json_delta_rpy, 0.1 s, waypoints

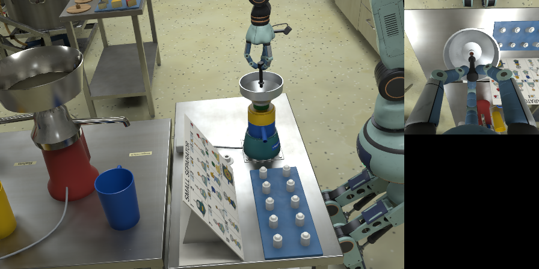R 400 -73 368, 0 0 -100, 51 86 0, 16, tips 0 -14 146, 15 8 146, -14 8 146. Base. Camera 575 1294 1063, 3 -82 -58, -100 3 -9

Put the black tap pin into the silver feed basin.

{"arm": {"position": {"x": 0.4, "y": -0.1, "z": -14.0}, "rotation": {"roll": 0.1, "pitch": -0.1, "yaw": 0.3}, "grip": 0.01, "thumb": {"thumb_x": 0.0, "thumb_y": 12.3, "thumb_z": -6.1}, "index": {"index_x": -14.6, "index_y": -8.9, "index_z": -8.2}, "middle": {"middle_x": 16.1, "middle_y": -9.7, "middle_z": -9.5}}, "base": {"forward": -0.4, "left": 0.2, "turn_left": 0.0}}
